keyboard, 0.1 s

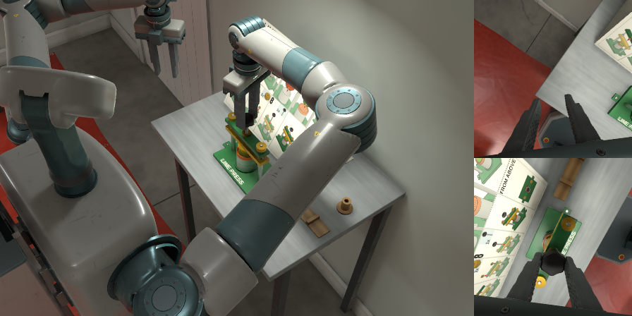R 19 882 900, 0 100 0, -64 0 -77, 41. L -213 891 1107, 0 100 0, 97 0 -22, 43. Base. Camera 1078, -1 76 65, 100 1 0

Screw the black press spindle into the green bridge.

R> w1 z13
